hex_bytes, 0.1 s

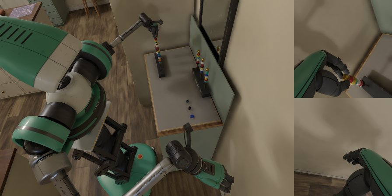R 117 707 183, 0 100 0, 97 0 -23, 96, tips 15 -12 123, 21 106 124, 4 106 125, -13 107 122, -28 104 102. L -59 824 1225, -1 100 0, -33 -1 -94, 8, tips 15 -35 124, 24 -59 126, 6 -58 125, -9 -41 58, -21 -40 53. Base. Camera 1865, -11 78 61, 99 14 0

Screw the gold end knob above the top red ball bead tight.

8008008008008008000008008008008008008008008008008008008008008008007FB8027FB7FB7FBAA2FFF8008008007FA80D7FD800800800800800800800800800800800800
